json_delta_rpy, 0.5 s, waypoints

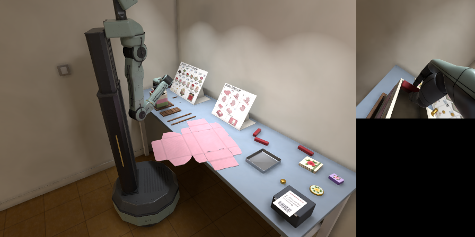R 189 360 130, -15 43 -89, -28 85 45, 8, tips 20 38 149, 21 77 150, 8 54 78, -14 50 70. Base. Camera 149 -1343 824, 11 86 -50, 99 -15 -5

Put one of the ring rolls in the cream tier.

{"arm": {"position": {"x": 0.8, "y": 0.3, "z": -4.6}, "rotation": {"roll": -0.9, "pitch": 2.9, "yaw": -0.1}, "grip": 0.05, "index": {"index_x": -0.1, "index_y": -0.5, "index_z": 0.0}, "middle": {"middle_x": 0.0, "middle_y": -0.5, "middle_z": 0.6}, "ring": {"ring_x": 0.0, "ring_y": 0.1, "ring_z": 0.0}}}
